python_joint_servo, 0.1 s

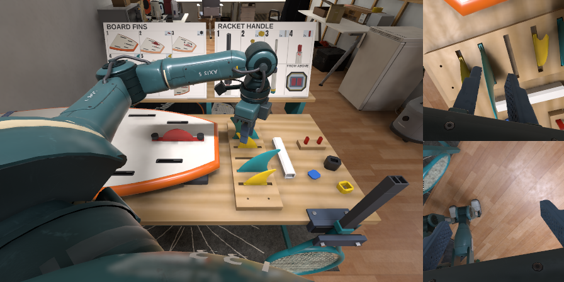R joints -21 124 28 91 122 -92 16, 424 -416 327, 0 0 -100, 0 -100 0, 110. L joints 81 48 -75 101 -94 99 -30, 468 226 157, 0 0 -100, 99 15 0, 30. Torso joints 374. Base. Head 39 43. Camera 94 52 507, 57 46 -68, 63 -78 0
right.servo_j([-0.364, 2.168, 0.482, 1.581, 2.124, -1.609, 0.272])
right.gripper.move(0.110)
left.servo_j([1.415, 0.839, -1.314, 1.763, -1.647, 1.730, -0.518])
left.gripper.move(0.030)
torso.move(0.374)
base.move(0.000, 0.000, 0.000)
head.move(0.682, 0.751)

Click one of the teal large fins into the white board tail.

right.servo_j([-0.364, 2.167, 0.482, 1.582, 2.124, -1.608, 0.272])
left.servo_j([1.438, 0.754, -1.330, 1.735, -1.641, 1.735, -0.119])
